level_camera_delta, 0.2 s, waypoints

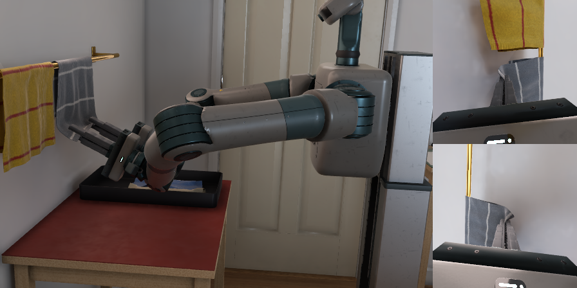R -354 278 1406, -90 -43 10, -42 90 5, 3. L -368 271 1253, -90 -42 10, 42 -91 -4, 2. Base. Camera 539, 1 23 97, 100 -3 0

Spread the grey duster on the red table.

R499503500500500500497 L500500500500500500498 B500500500
